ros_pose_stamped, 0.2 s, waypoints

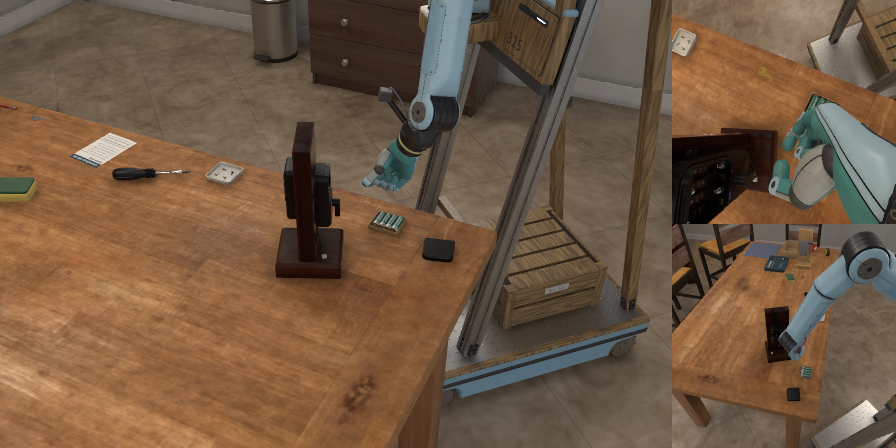R 590 328 165, 76 10 -64, -41 -68 -60, 5, tips 17 31 105, 18 60 106, 6 43 73, -10 40 65, -22 39 59. Camera 1040 1541 1069, -24 -75 -61, -95 32 -2
pose: {position: {x: 0.5896, y: 0.3276, z: 0.1647}, orientation: {x: -0.839, y: 0.339, z: -0.371, w: 0.208}}
gripper: {position: 0.0053}
thumb: {thumb_x: 0.0172, thumb_y: 0.0310, thumb_z: 0.1054}
index: {index_x: 0.0184, index_y: 0.0596, index_z: 0.1056}
middle: {middle_x: 0.0061, middle_y: 0.0431, middle_z: 0.0728}
ring: {ring_x: -0.0097, ring_y: 0.0404, ring_z: 0.0653}
little: {little_x: -0.0217, little_y: 0.0393, little_z: 0.0591}

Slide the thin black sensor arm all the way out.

pose: {position: {x: 0.5935, y: 0.3189, z: 0.1710}, orientation: {x: -0.817, y: 0.379, z: -0.323, w: 0.290}}
gripper: {position: 0.0000}
thumb: {thumb_x: 0.0182, thumb_y: 0.0380, thumb_z: 0.1023}
index: {index_x: 0.0194, index_y: 0.0546, index_z: 0.1036}
middle: {middle_x: 0.0061, middle_y: 0.0441, middle_z: 0.0728}
ring: {ring_x: -0.0097, ring_y: 0.0404, ring_z: 0.0643}
little: {little_x: -0.0207, little_y: 0.0393, little_z: 0.0581}
